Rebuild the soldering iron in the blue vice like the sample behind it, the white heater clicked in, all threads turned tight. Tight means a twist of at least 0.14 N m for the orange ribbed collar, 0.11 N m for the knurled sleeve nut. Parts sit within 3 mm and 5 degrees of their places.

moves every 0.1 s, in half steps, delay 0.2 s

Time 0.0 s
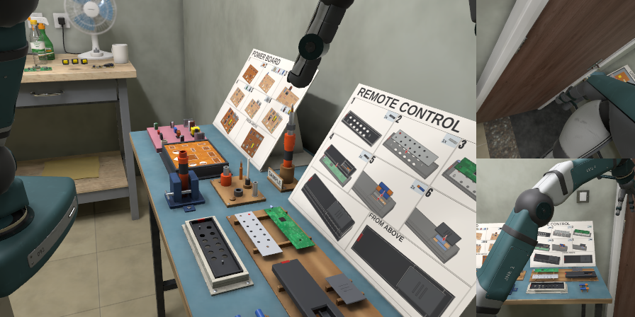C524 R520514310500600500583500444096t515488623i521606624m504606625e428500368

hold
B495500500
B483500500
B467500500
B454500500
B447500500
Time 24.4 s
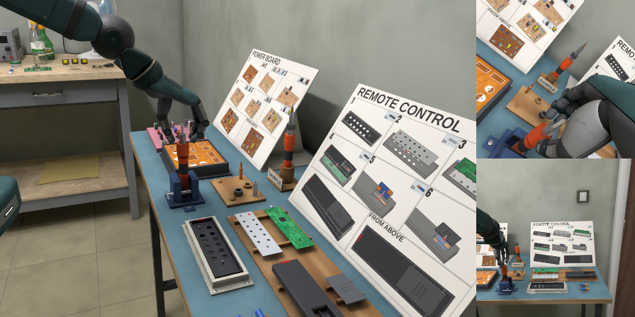C524 R470571439501600505596497527029t515525624i524569625m506569625e365487398

R517538495488490508500t500501500i500499500m500499500
R535520479495502505500
R526504495500502502500m500499500
R496500548500488500500t500504499
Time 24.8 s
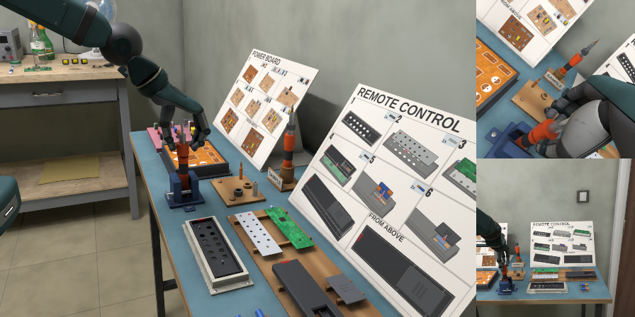C524 R472577438497600499595503532030t515523625i524569625m506569625e372488400

R465500562500482498500
R446498532500490498500t510509500
R462500476500504500500t507509499
R501498427502516500500t502502500
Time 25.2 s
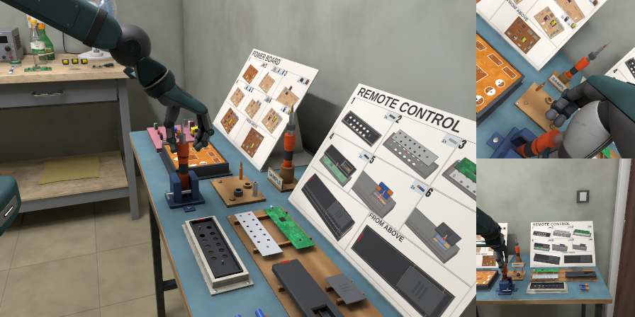C524 R469577445497600498592503538030t513523624i524568625m506568625e370487400

R535500430500518502500
R552502468500510502500t499498501m499492498
R536502522500498500500t499499500i499495499m500498499
R500502569500484500500i500499500
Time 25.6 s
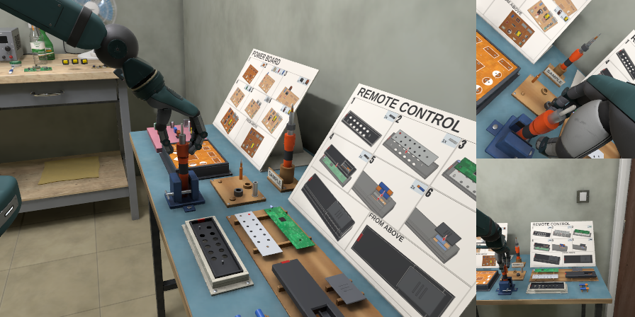C524 R471577435497600499595504530027t516527624i524570625m507569626e371488399

R464500566500482500500m500501500
R448498532t511507500
R464500476500504500500t507508499
R501498427500516500500t502502500
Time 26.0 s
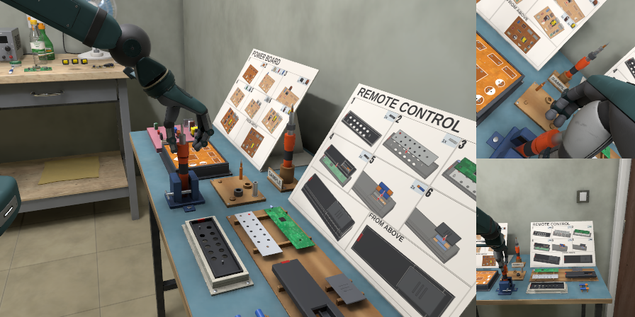C524 R468577445497600498592504538029t514524624i524568625m506568625e370488400

R534500432500518500500t499500500
R552502468m499492498
R537502520500498500500i499495499m500498500
R500502569500484500500i499499500
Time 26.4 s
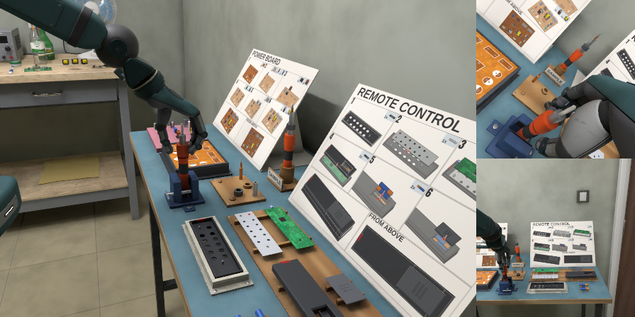C524 R472577435497600499595503530027t515526624i524569625m506568625e371488399

R464500568500482500500t501500500
R446498532t512507500
R464500476500504500500t508508500
R501498427500516500500t502503500
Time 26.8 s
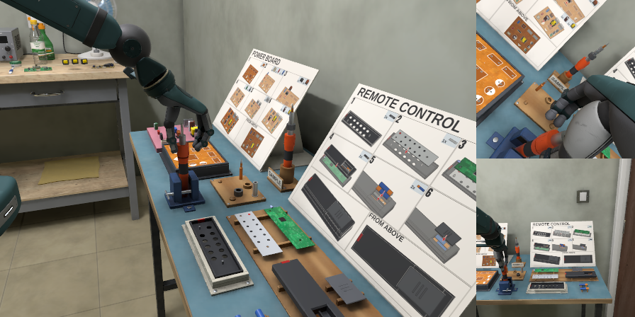C524 R469577445497600498592504538031t512522624i523568625m507568625e370487400

R535500430500518500500t499500500
R552504468m499492498
R537502520500498500500t499499500i500495499m500498499
R500500569500484500500i500499500
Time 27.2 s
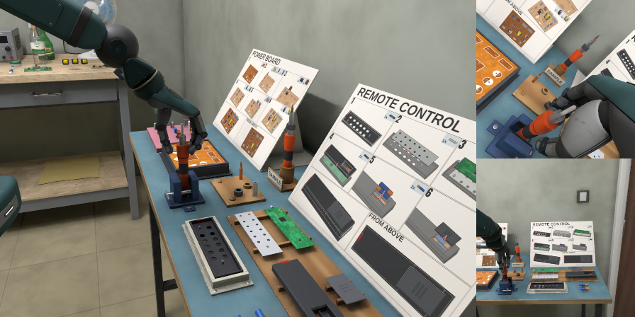C524 R471577435497600499595503530028t516526624i524570626m507568626e371488399

R464498568500482500500m500501500
R447498530t511508500
R464502474500504500500t507508500
R501498427500516500500t502502500
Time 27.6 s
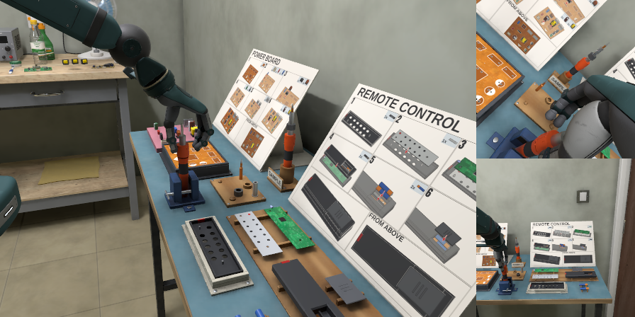C524 R468577445497600498592504539029t514524624i524568626m507568625e370487400

R534500432500518500500t499500500
R552502468t499499500m499492498
R537502520500498500500i499495499m500498500
R500502569500484500500i500499500
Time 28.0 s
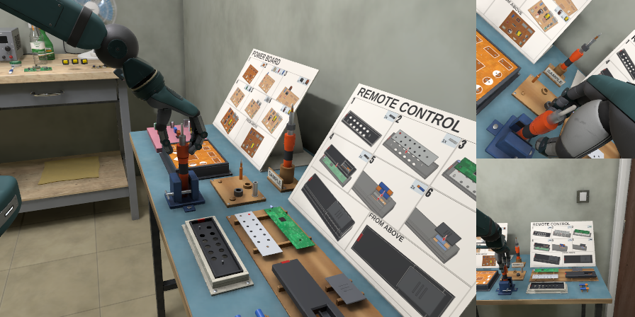C524 R472577435497600499595503530027t515526624i524569626m507568625e371488399

R466500568500482500500
R447498530t511508500
R464500474500504500500t507508499
R501498427500516500500t501502500
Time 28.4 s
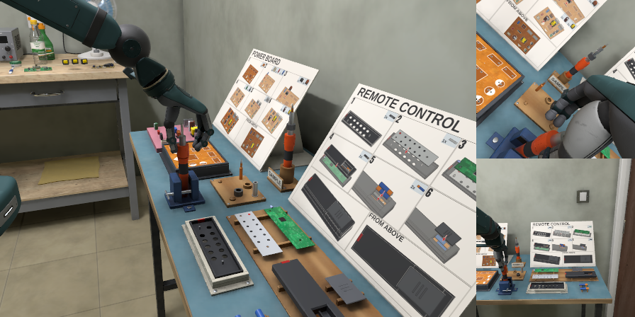C524 R469577445497600498592503538030t513522625i524568626m507568625e370487400

R523502439500516502500
R520504494500504502500i499496499m499493498
R509502524500494500500i499494498
R504500521i499496499m499500500
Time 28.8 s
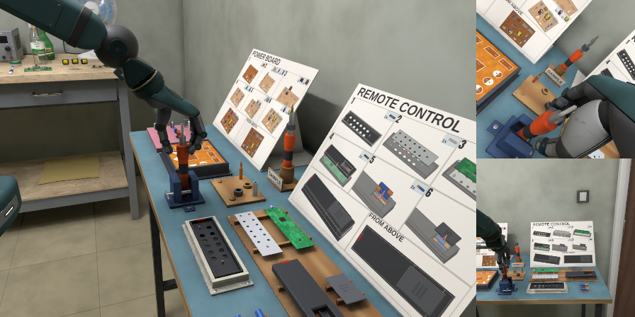C524 R469577436497600499595504531029t516526625i525572626m507568626e369487399

Ri500499500
Ri500501501m500501500
Ri500501500
R512500492500502500500
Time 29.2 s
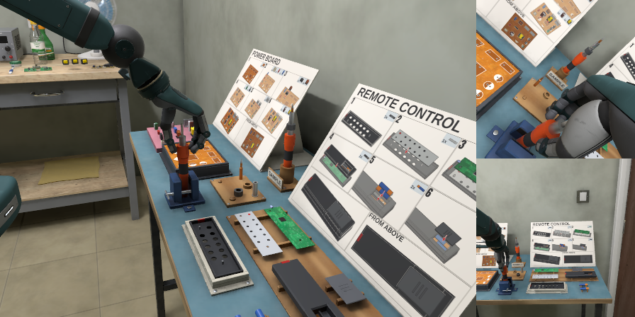C524 R470577440497600499594503534026t515526625i524567625m506568625e370487400

R532500474500508500500
R527500495500502500500
R496500548500488500500t499503499
R464498564500484500500
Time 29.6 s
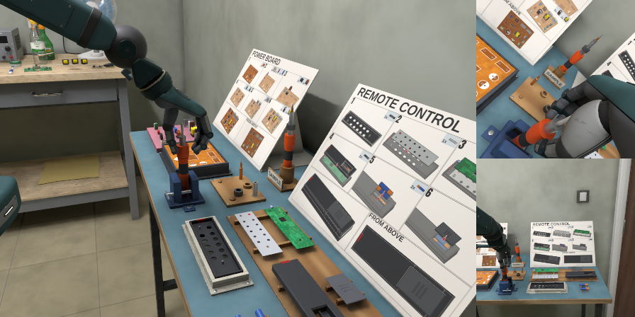C524 R474577437497600499595504531030t515523625i523568625m506568625e373488400

R449498530t509510499
R462500474500504500500t506509499
R499498426500516500500t502502500
R534502433500518500500t500499500m499496499
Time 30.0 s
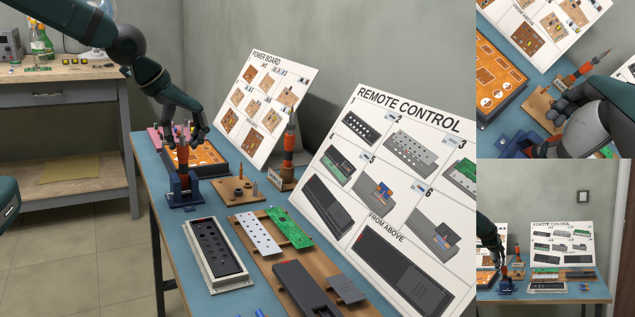C524 R466577442497600499593503537028t515527624i523568625m507571626e368487399

R552504468m499492498
R539502520500498500500i499495499m500498499
R500500569500484500500i500499500
R464498568500482500500m500501500
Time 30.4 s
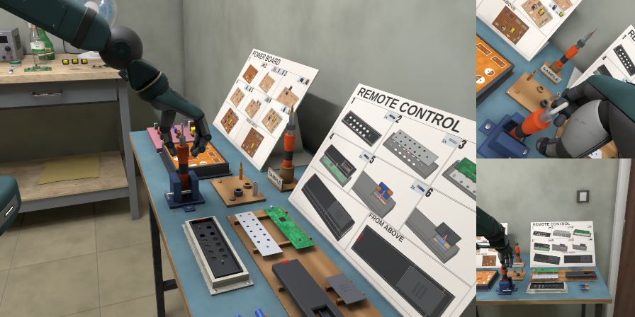C524 R474577435497600499595503530027t515526624i524568625m506567625e373488400

R446498532500490500500t512507501
R464502476500504500500t507508500
R501500427500516500500t502502500
R534500432500518500500t499500500m500497500
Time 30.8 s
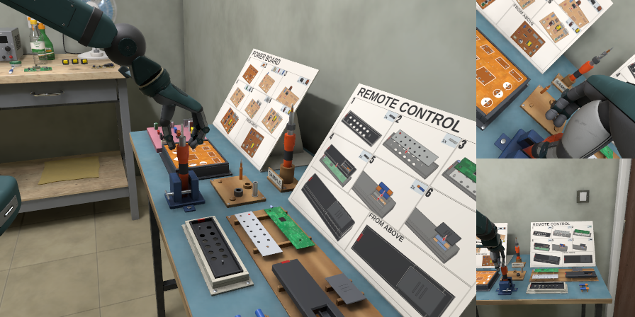C524 R467577444497600498592504538028t515525624i524568625m506568625e368487399

R552502468m499492499
R537500518500498500500i499495499m500498500
R500500569500484500500i500499500
R466500568500482500500
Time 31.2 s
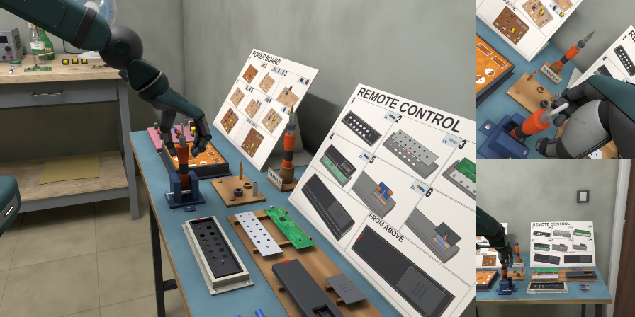C524 R474577437497600499595503531027t514525624i524568625m506567625e373488400

R446500532t513505501
R461498480500504500500t516510500
R501498427500516500500t505504500
R523500437500516500500t501500500
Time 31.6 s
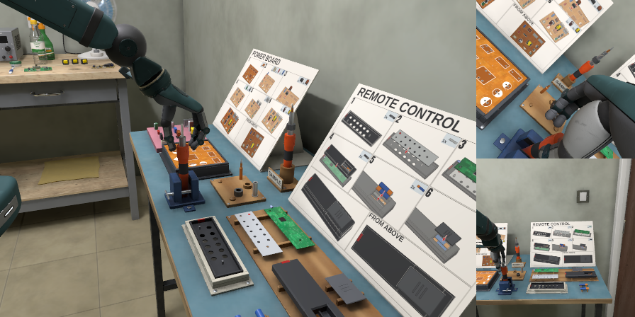C524 R467577445497600498592503538028t513524625i524568625m506568625e368487399

R520502492500504502500t499499500m498492498
R512502523496488499500i498494499m500498499
R504504521489476494500i499496499
R498504510484470490500i500499500
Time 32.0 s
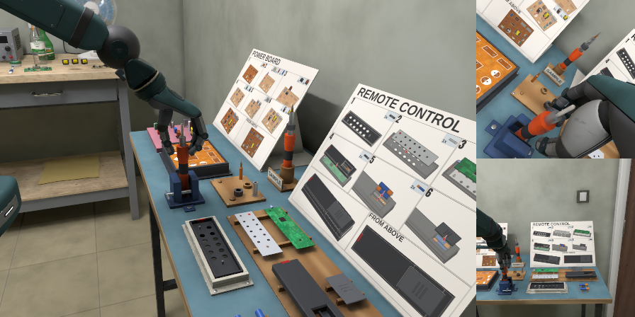C524 R470577438497600499594504534027t516526624i524569626m506568625e370487399

R497502504482468488500
R497502504482468486500
R495500503483470484500
R495500503483470484500
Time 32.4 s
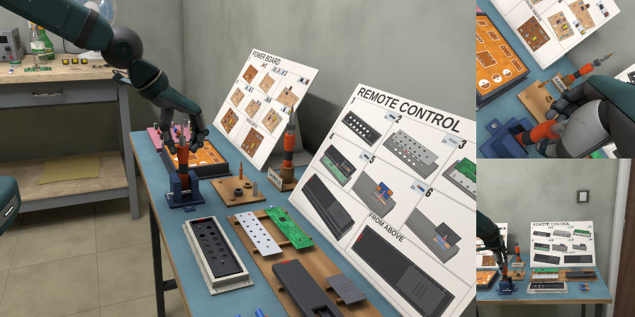C524 R470578440506599487585502553027t515526624i524567625m507567625e369487400

R495502505483470484500
R495502503486476487500
hold
hold
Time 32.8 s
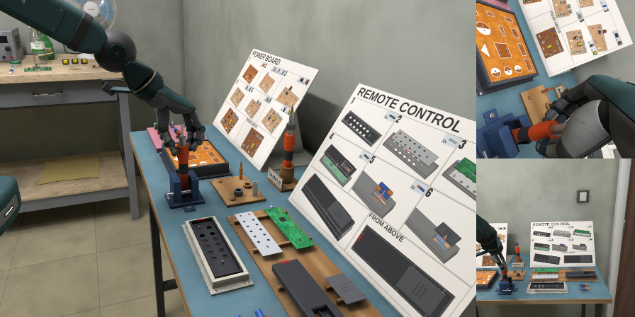C524 R470578440521595478571501570027t515526624i524567626m507567625e367487399

hold
Rt500505500i500494500m500496500
hold
Rt500502500i500494500m500496500
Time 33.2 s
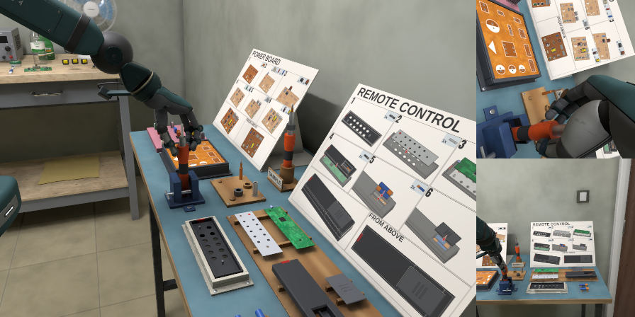C524 R469578440523594477569500572025t515526624i524567626m507567625e367487399

Rt500499500i500494500m500496501
Ri500499500m500496501
Rt500503499i499498499m499500500
Rt501515496i498493497m499496497
Rt502526492i498487496m499491495
R500500500500500498500t502524492
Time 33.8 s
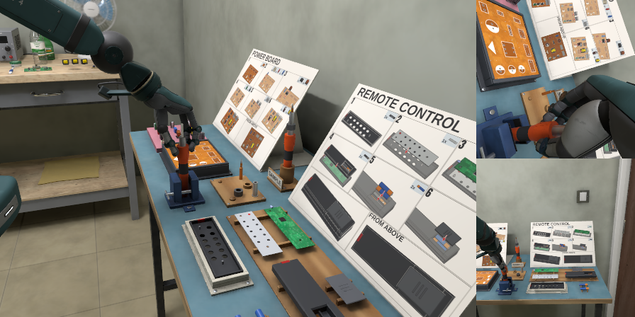C524 R469578440523595477569501572020t515527624i524562626m506563625e367487399

Ri498488496
R502500500504506503500m500491496
R504498499510518510500
R504498499515528515500t503526491i497487495m500490495
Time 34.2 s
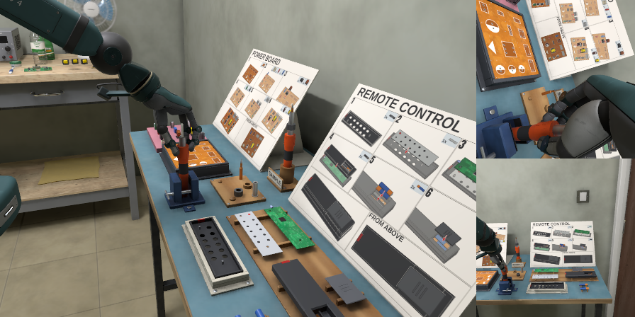C524 R469578440521595478572500570017t515529624i524560626m506562625e367487399

R505498497518530514500t504524492m499490496
R505498497520532512500t505526491
R505498495520532512500t507529489i497486495m499488495
R505498495518532510500t509532487i497485494m500486494
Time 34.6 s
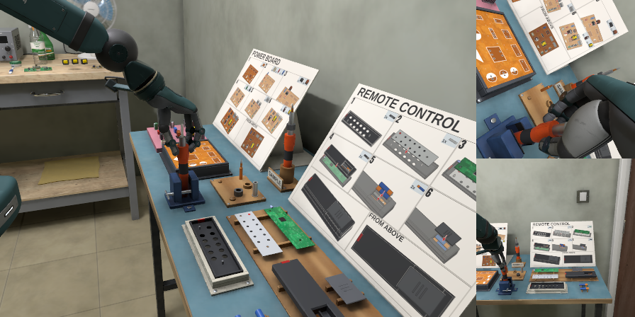C524 R469578440509599487584500554017t511529624i524559625m506562624e369487399

R506498493519530508500
R506498493519532508500t511532487
R504498493521532508500t512532487
R504498493521532506500
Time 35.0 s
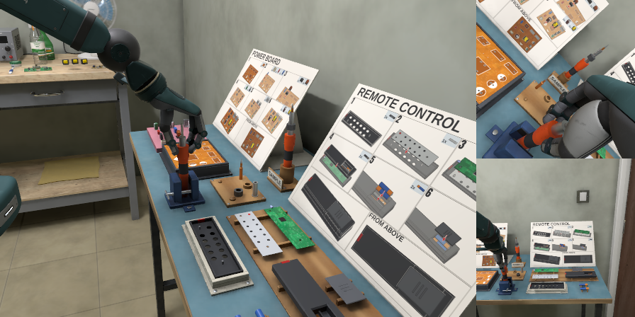C524 R470578440499600502595500532016t508529624i524558625m507562624e369487399

R502498490522532504500t514532487
R502500490522532502500
R502500490524532503500t516532487m498485493
R502500490524532501500
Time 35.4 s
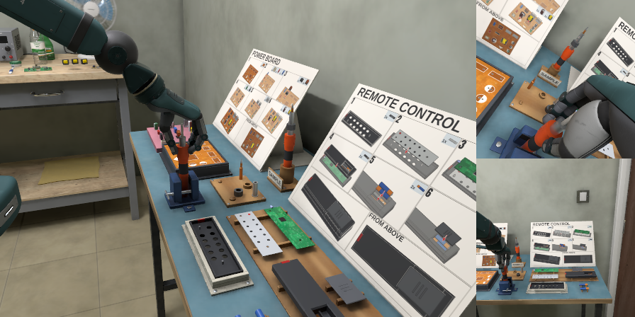C524 R470578440499598518600500510016t508530624i524558625m508563625e368487399

R500500490524530501500
R500500492518524500500
R501500494510512500500t515532487
hold
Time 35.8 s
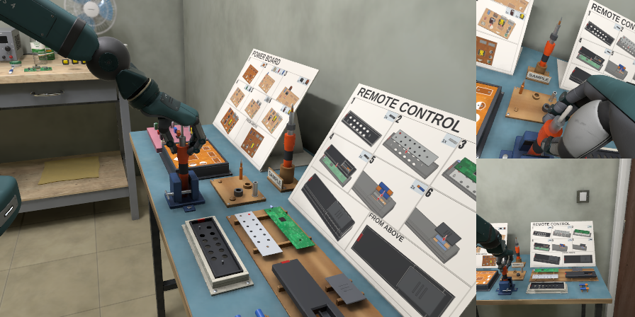C524 R470578440503595532600500491016t510530624i524559625m507563624e366487398

hold
Rt513524492i497489496m499488496
Rt505509498i499496499m499496499
Rt500499500i500501500m500501500
Rt500497500i500503500m500503500
Rt501495500i500505500m500505500
Rt504493500i500512499m500510500
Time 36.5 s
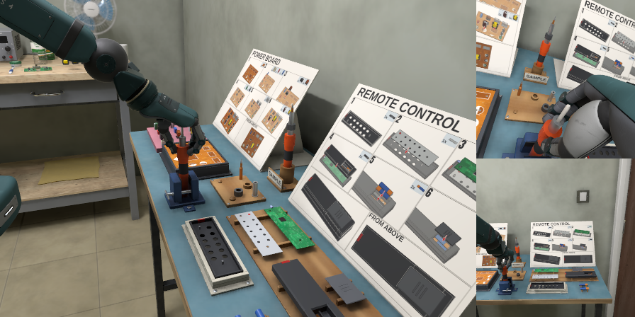C524 R470578440503595532600500491019t509528624i525560626m507564625e366487398

Rt505494500i499512499m500505500
Rt504497501i499507500
R500496500498498500500t502500500
R500476500492490500500
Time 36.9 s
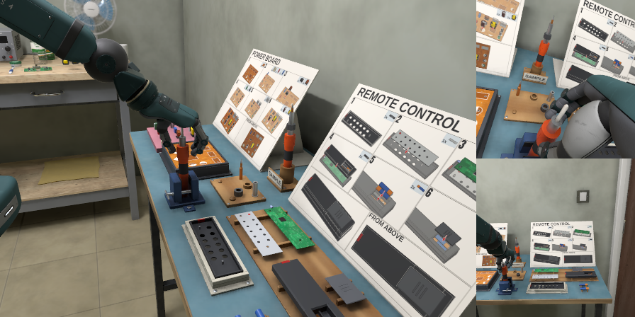C524 R470578439503595533600500490035t513521624i524572625m507572625e366487398

R500454502484480499500t501501500i500499500m500500501
R499444504480474500500
R501442504478472499500t501504500i500495500m500496500
R505444505478472499500m500495500
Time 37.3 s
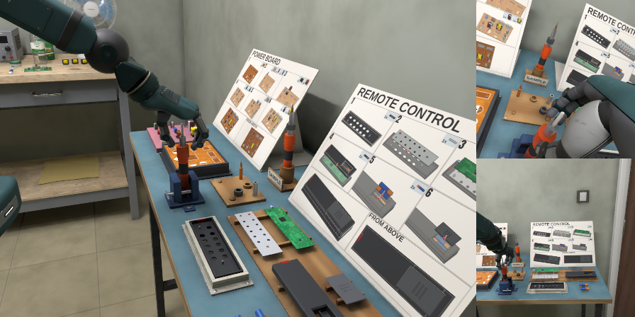C524 R470571439501597525600499500034t515522624i524572625m507571625e363487397

R512450513480472500500t500504500i500495500m500495500
R536474532482474498500t500504500i500495500m500495500
R563500550486474497500
R575522560489476496500t500504500
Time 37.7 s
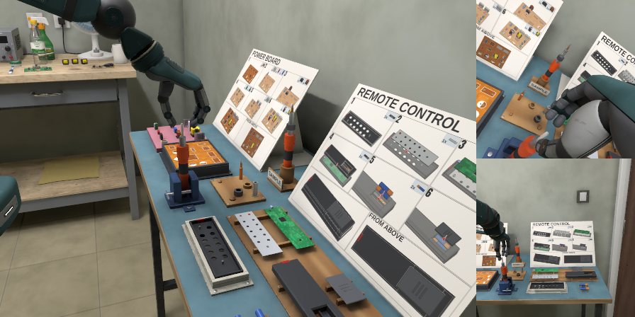C524 R472560441498600509598500521026t515526624i524567625m507566625e367487398

R575536560491480496500t500502500i500498500
R566552554495486497500t500508499i500495499m499496499
R561570549498492498500t500502500i500498500m500499500
R553580541500494498500t500500501i500501500m500501500
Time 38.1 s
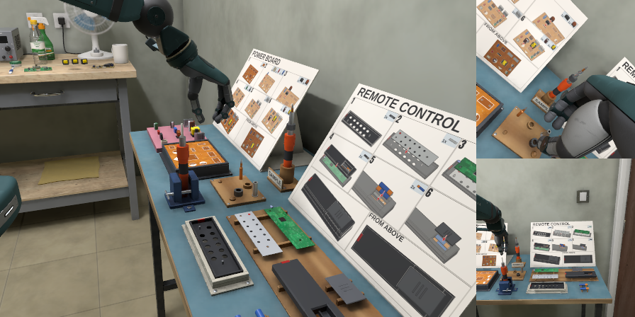C524 R487566452499600500593501537019t515529624i524563626m507563625e385492407

R548582536t500498501
R541574531t500498500
R534562525
R519536516500498498500
